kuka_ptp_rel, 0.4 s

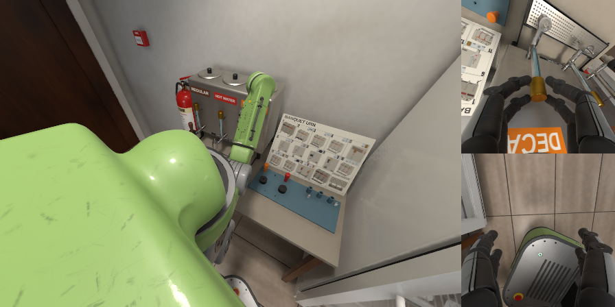R joints 0 -33 45 28 154 49 -30, 224 -234 436, -3 -15 -99, -89 -45 9, 126, tips 18 -74 147, 18 74 147, -18 74 147, -18 -74 147. L joints 38 10 75 47 39 -136 -32, 488 575 1044, 19 41 -89, -78 61 11, 21, tips 18 19 147, 18 -19 147, -18 -19 146, -18 19 147. Torso joints 653. Base. Head 58 46. Camera 74 70 1501, 37 59 -72, 85 -53 0

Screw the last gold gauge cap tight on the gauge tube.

R: PTP_REL {A1 0.00, A2 -0.08, A3 0.05, A4 0.05, A5 0.00, A6 -0.01, A7 0.01}
L: PTP_REL {A1 -0.32, A2 -0.29, A3 1.84, A4 -2.41, A5 -1.37, A6 1.01, A7 12.17}
L: GRIP(5.8)
L: SET_thumb({thumb_x 0.0, thumb_y -6.0, thumb_z 0.0})
L: SET_index({index_x 0.0, index_y 5.4, index_z 0.0})
L: SET_middle({middle_x 0.0, middle_y 4.5, middle_z 0.0})
L: SET_ring({ring_x 0.0, ring_y -5.4, ring_z 0.0})
